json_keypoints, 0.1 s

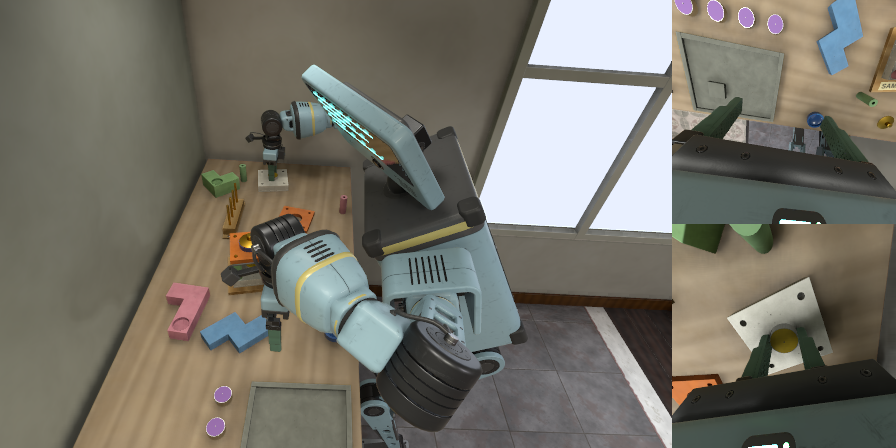R 524 -500 860, 1 0 -100, 0 -100 0, 36. L 365 296 1058, 0 0 -100, 0 -100 0, 110. Base. Camera 275 786 1717, 0 -77 -64, -100 -5 7
{"right": {"points": [522.5, -499.8, 979.8, 523.7, -471.5, 859.8, 523.7, -527.9, 859.8]}, "left": {"points": [364.5, 295.8, 1177.6, 364.5, 230.8, 1057.6, 364.5, 360.8, 1057.6]}, "base": [0.0, 0.0, 0.000]}

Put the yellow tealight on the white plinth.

{"right": {"points": [522.5, -499.8, 979.8, 523.7, -464.0, 859.8, 523.8, -535.4, 859.8]}, "base": [-0.2, 0.0, 0.000]}
